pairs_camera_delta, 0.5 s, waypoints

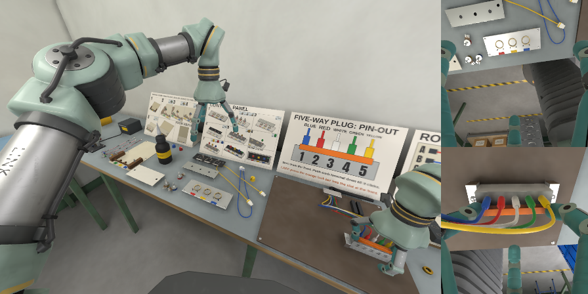R 428 283 419, 7 86 50, 56 38 -73, 76, tips 0 -49 146, 42 26 146, -35 20 145. L -32 -65 514, 0 84 54, 100 5 -8, 142, tips 0 82 147, 71 -41 147, -71 -41 147. Base. Camera 518, 0 -84 -54

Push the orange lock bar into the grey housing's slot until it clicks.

R: position x=+1 y=-1 z=-1 rotation rx=-0.6 ry=+0.0 rz=+0.0 grip=+1 thumb thumb_x=+0 thumb_y=+1 thumb_z=+0 index index_x=-2 index_y=-4 index_z=+0 middle middle_x=-5 middle_y=+3 middle_z=+1 | L: position x=+1 y=+0 z=+1 rotation rx=+0.0 ry=+0.0 rz=+0.0 | base forward=+0 left=+0 turn_left=+0.0
